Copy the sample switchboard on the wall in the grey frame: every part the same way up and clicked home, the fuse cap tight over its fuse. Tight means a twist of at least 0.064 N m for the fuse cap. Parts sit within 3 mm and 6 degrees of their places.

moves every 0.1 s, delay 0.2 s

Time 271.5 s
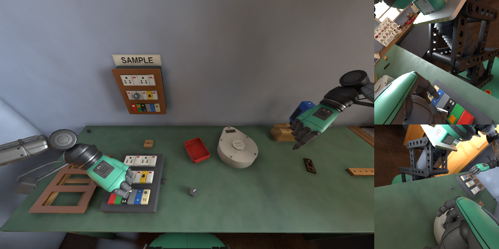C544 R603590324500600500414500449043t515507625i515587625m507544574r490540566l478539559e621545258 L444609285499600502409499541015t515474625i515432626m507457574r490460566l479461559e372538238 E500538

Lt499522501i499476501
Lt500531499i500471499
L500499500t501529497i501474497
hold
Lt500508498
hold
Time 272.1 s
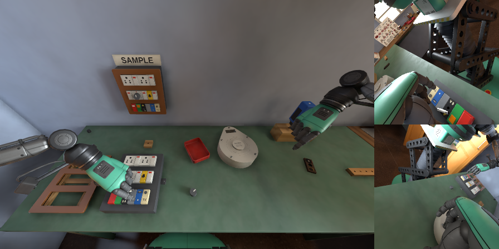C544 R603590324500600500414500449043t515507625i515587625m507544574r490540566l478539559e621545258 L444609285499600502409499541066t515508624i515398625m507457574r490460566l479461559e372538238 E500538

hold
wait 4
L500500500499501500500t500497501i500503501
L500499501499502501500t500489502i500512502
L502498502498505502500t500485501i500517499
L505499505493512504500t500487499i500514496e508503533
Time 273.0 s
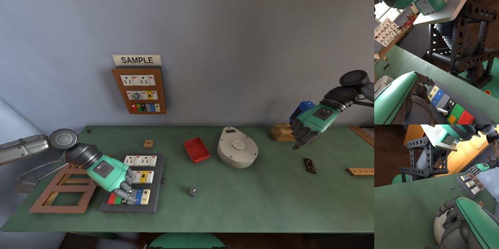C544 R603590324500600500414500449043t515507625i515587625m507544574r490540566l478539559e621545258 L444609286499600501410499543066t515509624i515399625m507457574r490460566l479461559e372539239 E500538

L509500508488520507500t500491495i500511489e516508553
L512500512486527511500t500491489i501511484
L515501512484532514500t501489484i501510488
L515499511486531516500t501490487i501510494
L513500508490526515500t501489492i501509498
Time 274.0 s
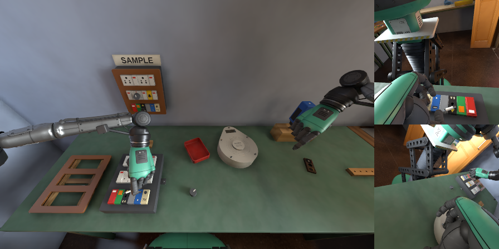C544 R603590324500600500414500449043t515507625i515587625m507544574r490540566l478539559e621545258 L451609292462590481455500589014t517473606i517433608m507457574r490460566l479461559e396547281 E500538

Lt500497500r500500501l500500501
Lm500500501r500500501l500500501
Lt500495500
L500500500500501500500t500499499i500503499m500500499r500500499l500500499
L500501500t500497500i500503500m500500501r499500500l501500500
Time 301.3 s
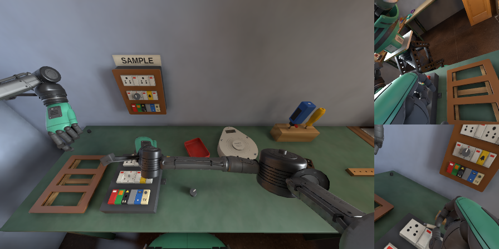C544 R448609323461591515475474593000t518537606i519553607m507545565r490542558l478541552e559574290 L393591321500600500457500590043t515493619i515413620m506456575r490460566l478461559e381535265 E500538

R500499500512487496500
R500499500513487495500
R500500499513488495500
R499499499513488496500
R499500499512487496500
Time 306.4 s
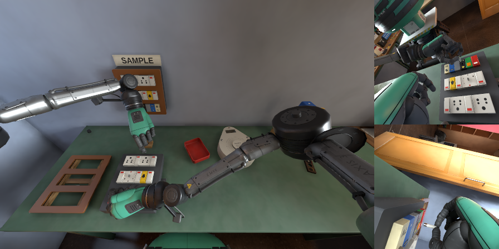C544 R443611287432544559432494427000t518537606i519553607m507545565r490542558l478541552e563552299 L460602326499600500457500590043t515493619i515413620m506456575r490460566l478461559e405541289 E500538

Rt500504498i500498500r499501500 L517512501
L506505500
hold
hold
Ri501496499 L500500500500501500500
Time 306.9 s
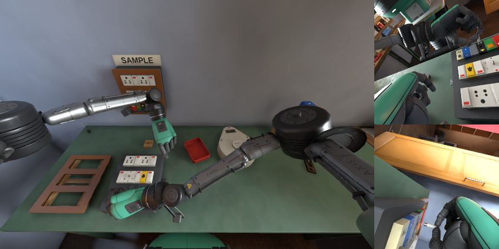C544 R443611287432544559432494427000t518538605i519554608m507545565r490542558l478541552e563552299 L473610327500600500457500590043t515493619i515413620m506456575r490460566l478461559e412544292 E500538

hold
L500499500500500500500
hold
R500501501502500502500
R500502502504500504500t500502499i500497498 L500500500
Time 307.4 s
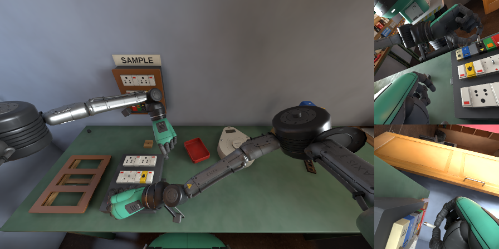C544 R443611287432544559432494427000t518538605i519553609m507545565r490542558l478541552e563552299 L473610327500600500457500590043t515493619i515413620m506456575r490460566l478461559e412544292 E500538

R501504502504500505500i500498498m500499502r500499501l500500501
R501505502504500504500r500499502l500499502
R501505501m500499502
R500503500
hold
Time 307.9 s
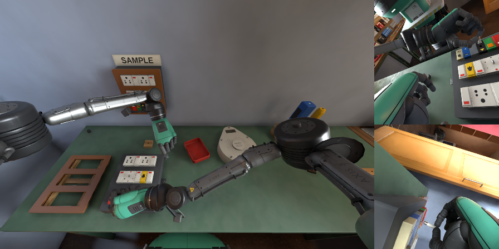C544 R443613288430536562432494427000t517537606i519553608m507544566r490541559l478540554e566560296 L473610327500600500457500590043t515493619i515413620m506456575r490460566l478461559e412544292 E500538

hold
hold
R500501501
R499502502
R499503502
R500503500
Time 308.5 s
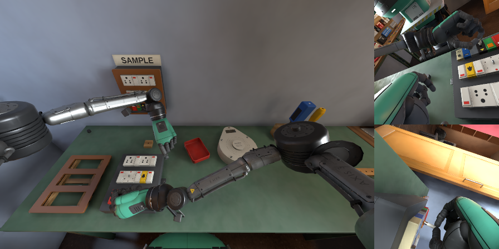C544 R443614289430536562432494427000t517537605i519553608m507543567r490541560l478540554e567561296 L473610327500600500457500590043t515493619i515413620m506456575r490460566l478461559e412544292 E500538

R500503499
R500502499
R500501500
hold
hold
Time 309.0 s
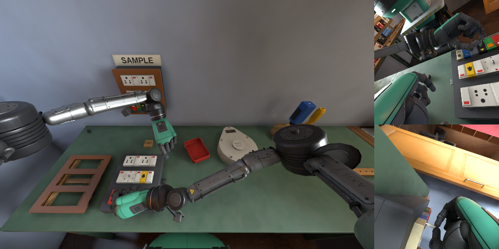C544 R443615288430536562432494426000t517537605i519553608m507543567r490541560l478540554e567562295 L473610327500600500457500590043t515493619i515413620m506456575r490460566l478461559e412544292 E500538

hold
R501500499
R502501498
R502502498
R501503498
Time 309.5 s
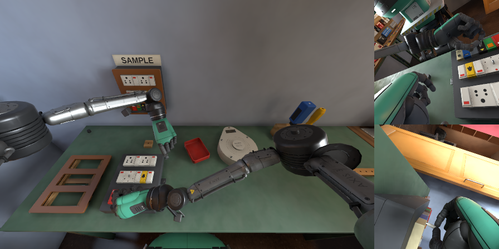C544 R443616288430536562432494427000t517537605i519553608m507543567r490541560l478540554e567562295 L473610327500600500457500590043t515493619i515413620m506456575r490460566l478461559e412544292 E500538

R501504498
R501504499t501502500m499500501r500500501l501500501
hold
R500502500
hold
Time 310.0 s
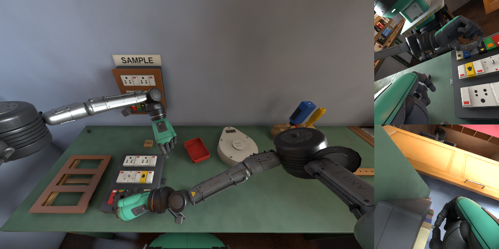C544 R443617288430536562432494426000t518537606i519553608m506543567r490541560l478540555e568564294 L473610327500600500457500590043t515493619i515413620m506456575r490460566l478461559e412544292 E500538

hold
hold
Rt500501499i500499499
Rt500500499i500499500
Rt500499500i500501500
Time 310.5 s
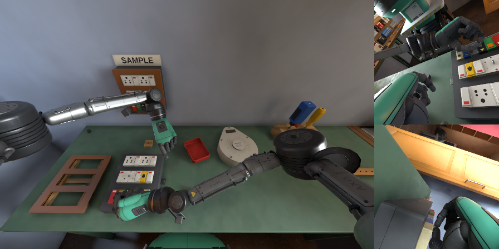C544 R443618288430536562432494427000t518537606i519553608m506543568r490541561l479540555e568565294 L473610327500600500457500590043t515493619i515413620m506456575r490460566l478461559e412544292 E500538

Rt500498500i500502500
Rt500497501i500503500
Rt500494502i499508500m500500502r500500502l500500501
Rt499490501i498512500l500499502
Rt499489501i498513500m500501503r500500502l501499503
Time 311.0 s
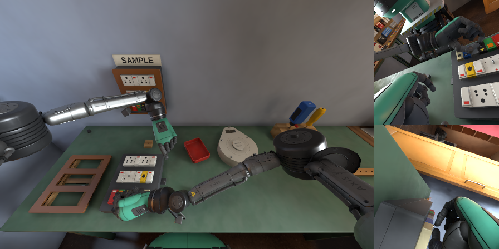C544 R443618288430536562432494426002t518534607i519557608m506543568r490541561l478540555e568564294 L473610327500600500457500590043t515493619i515413620m506456575r490460566l478461559e412544292 E500538

Rt500493500m500500502r500500502
Rt500497499m500500504r500500502l500500502
Rr500500502
Rl500500501
Rm500500501r500499501
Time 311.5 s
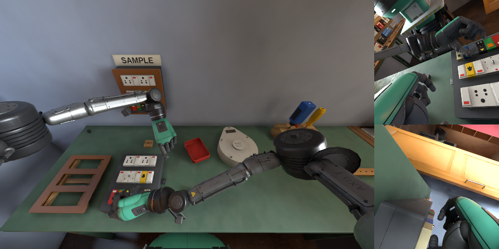C544 R443618288430536562432494426018t517524606i517570608m506544573r490541565l478539559e568564294 L473610327500600500457500590043t515493619i515413620m506456575r490460566l478461559e412544292 E500538

Rr500499501
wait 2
R500497500
R500493499
R500484500
R500473500
R500471500
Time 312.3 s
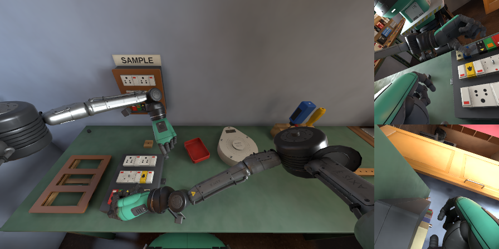C544 R443615288430536562432494427018t517524606i517570608m506543574r490540566l478539559e567562295 L473610327500600500457500590043t515493619i515413620m506456575r490460566l478461559e412544292 E500538

R500479500
R500488500
hold
hold
hold
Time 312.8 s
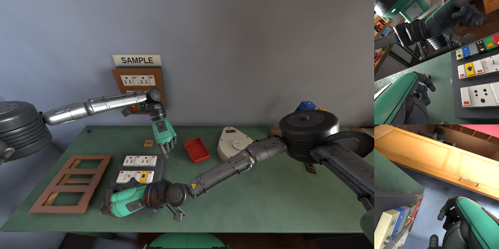C544 R443605288430536562432494426018t517524606i517570608m506543574r490540566l478539559e567553298 L473610327500600500457500590043t515493619i515413620m506456575r490460566l478461559e412544292 E500538

L500495500
L500490500
L500487500
L500489499
L500493499
hold
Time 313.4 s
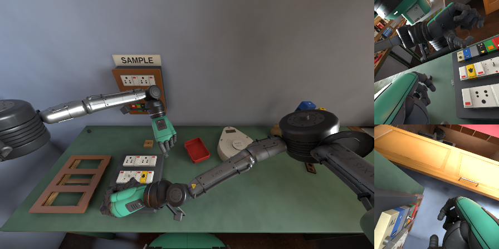C544 R443605288430536562433494426018t517524606i517570608m506543574r490540566l478539559e567553298 L473607327500600500457500590043t515493619i515413620m506456575r490460566l478461559e411543292 E500538

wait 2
Lt500501500i500499500
Lt500505503i500495503
Lt502511505i500488505
Lt498514504i500485503
Lt499513501i501492501
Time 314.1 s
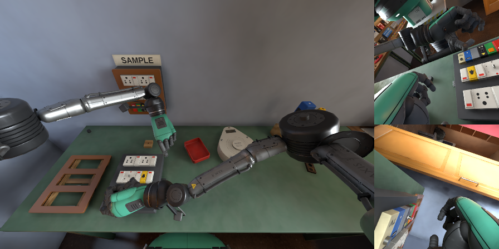C544 R443605288430536562432494426018t517524606i517570608m506543574r490540566l478539559e567553298 L473606327500600500457500590048t515496621i515409622m506456575r490460566l478461559e411543292 E500538

Lt502508500i501494499
Lt500505499
Lt500502500
hold
hold
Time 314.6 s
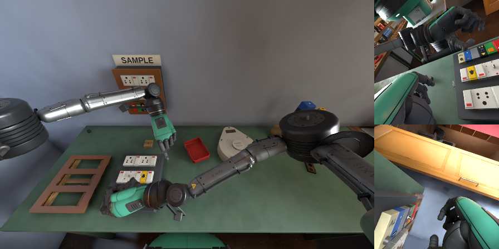C544 R443605288430536562432494426018t517524606i517570608m506543574r490540566l478539559e567553298 L473606327500600500457500590071t516512623i516395624m506456575r490460566l478461559e411543292 E500538

hold
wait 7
R500496500t500499500i500501499 L500497500t500497501i500504501
R500490500t499494500i499506499e498488503 L500492500t500492502i500513502
R500478500t498488506i498512506e498477506 L500479500t500487501i500518501
R501470501t498485512i498514512e499469506 L500467500t499488500i499514500
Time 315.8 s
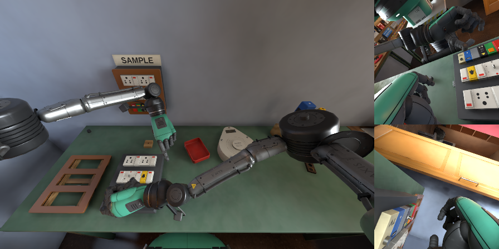C544 R443604288430536561432494426019t517523606i517571607m506543574r490540566l478539559e567551299 L473605327500600500457500590069t515511624i516397624m506456575r490460566l478461559e411542292 E500538

R507471503499502499500t499489511 L500458499t499490499i499512500
R515476506498504497500t499495506i500504505 L500451499t500490500e498478500
R531486511495508495500t498499502 L499449500t500494500i500506500e499477500
R545494517492512493500t499500501 L500449500t500494500e501478500
R555498522490515492500t501500500 L501449500t500496500e503479500
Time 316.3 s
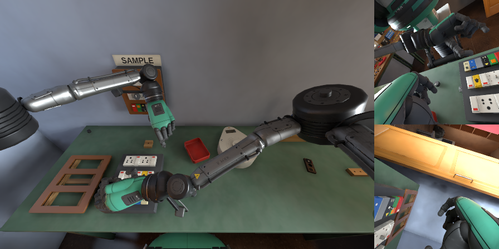C544 R448591289433539563430495429043t515507619i515586619m506544574r490540566l478539559e571535300 L473585327500600501457500590040t515493624i515418625m506456575r490460566l478461559e409532292 E500538

R559498524490517491500 L501449499t500496500
R561498524489518492500 L500453499t500499500i500502500
R561498524488518492500e541467470 L502459497t501494500i501508500m500500498r500499498l501500499e503492500
R561499525487517493500e537466466 L509472490500499501500t500499500i500501500m501500500r500499500l501500500e503486500
R559499525488517494500 L516485482499498501500t500499500i500498500
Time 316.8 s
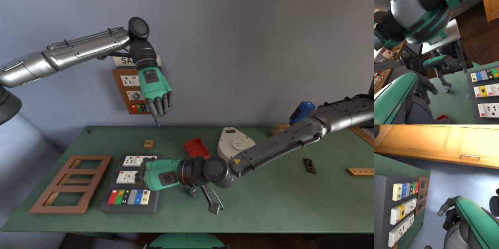C544 R478591302459559570412494453043t515507619i515586619m506544574r490540566l478539559e594519289 L473559327501600501457500590033t515487624i515421625m506456574r490460566l478461559e411524292 E500538

R550498521490514495500 L520492476500497500500m500500501r500500501l500500501
R540500516491512496500 L521499473500496500500
R535500515492510496500e511484478 L521500473500496500500
R534501515492510496500e518498477 L522500474499496499500
R534501515492510497500e523511476 L523500474499496499500
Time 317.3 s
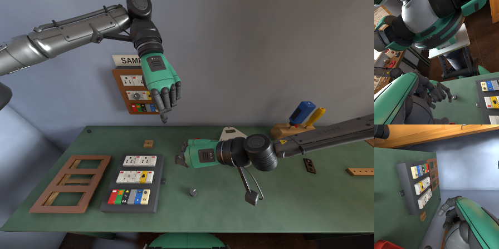C544 R505591312481574565403495477043t515507619i515586619m506544574r490540566l478539559e607508273 L482553316499600501452499588032t515485624i515421625m506457574r490459566l479461560e410521291 E500538

R534500514492509498500e523516475 L523500474500496500500
R533499513492509498500e520516476 L523500473500496500500
R537500515491510498500e519517475 L523500471500496500500
R545499518490512498500e521524470 L525500469499496499500
R552499522488514499500e520530469 L524505471499496499500
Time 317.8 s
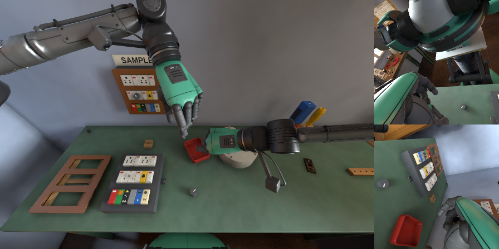C544 R523590320494583556400496495043t515507619i515586619m506544574r490540566l478539559e618515260 L494553302499600501446499584032t515485624i515421625m506457574r490460566l479461560e411519291 E500538

R558500523486516500500e515533473 L518513479e504501501
R561500525486516501500e510529479 L510524489500498500500e502505501
R563499527486517501500e506519485 L504533497e499511501
R563500527486517502500 L500543499e497518502
R563500527487517503500 L499545500e497521502
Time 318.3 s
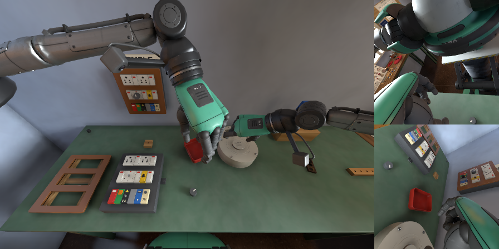C544 R556590333506594533403498525043t515507619i515586619m506544574r490540566l478539559e625530247 L504562292499600500442499581032t515485624i515421625m506457574r490460566l479461560e413521293 E500538

R563499527487517503500 L499546500e499520502
R563500527487518504500 L500547500e500520502
R561499526488517505500 L500546501e499519501
R555500523490515505500 L500546500e501520501
R544500518492512504500 L500546500e502520501
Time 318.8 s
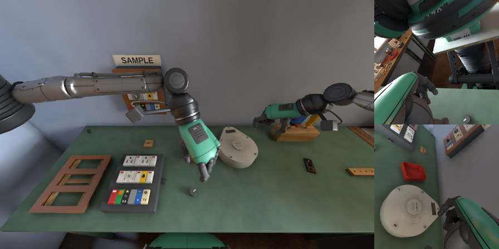C544 R586590345505599511414499551043t515507619i515586619m506544574r490540566l478539559e624529251 L503585292500600500442500581032t515485624i515421625m506457574r490460566l479461560e413531294 E500538

R528500511495507502500 L500546500e503520501
R514500505498503500500 L500544500e504520501
R505499502 L500538500e504518500
R501499501500501499500 L500530500e503514500
L500518500e502508500
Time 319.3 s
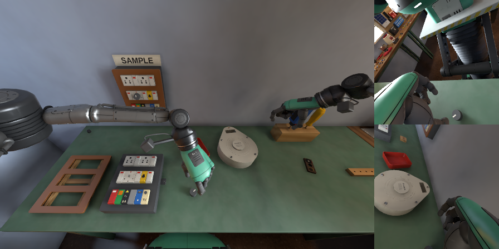C544 R603591351500600500422500563043t515507619i515586619m506544574r490540566l478539559e622528256 L503609292499600500442500582032t515485624i515421625m506457574r490460566l479461560e415542294 E500538

L500509499e500504500
L500502500
hold
hold
L501507502500500499500
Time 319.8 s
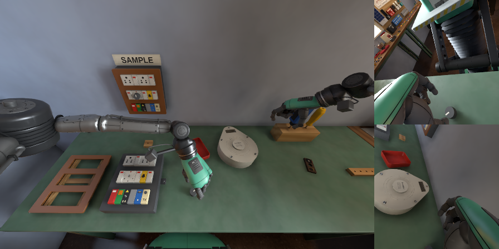C544 R603590351501600500423501563043t515507619i515586619m506544574r490540566l478539559e622528256 L503616292500600500442500582032t515485624i515421625m506457574r490460566l479461560e416544294 E500538

L502514505
L501522505
L501525503
L501524501
L501519501e505507500
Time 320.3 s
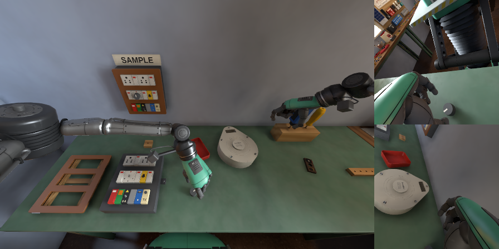C544 R603590351501600500423501563043t515507619i515586619m506544574r490540566l478539559e622528256 L504622293500600500442500582032t515485624i515421625m506457574r490460566l479461560e418549294 E500538

L500513500e503503500
L500507500
hold
hold
hold
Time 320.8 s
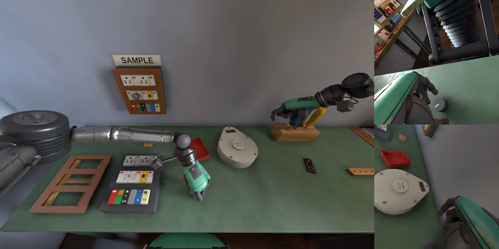C544 R603590351501600500423501563043t515507619i515586619m506544574r490540566l478539559e622528257 L504630294500600500442500582032t515485624i515421625m506457574r490460566l479461560e420552294 E500538

L499500499t500494500i500505500
L498500499
Li500505500
L500500499t500496500i500504500
L500500499t500496500i500504500
Lt500496500i500504500
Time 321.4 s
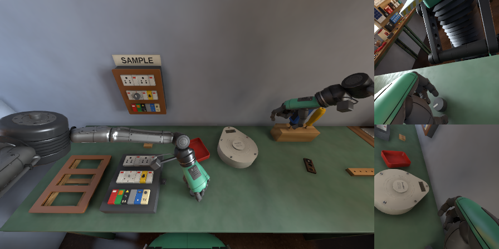C544 R603590351501600500423501563043t515507619i515586619m506544574r490540566l478539559e622528257 L504630293500600500442500582023t515480624i515427625m506457574r490460566l479461560e419552294 E500538

Lt500496500i500504500
Lt500496500i500504500
Lt500496500i500504500
Lt500496500i500504500
Lt500495500i500504500
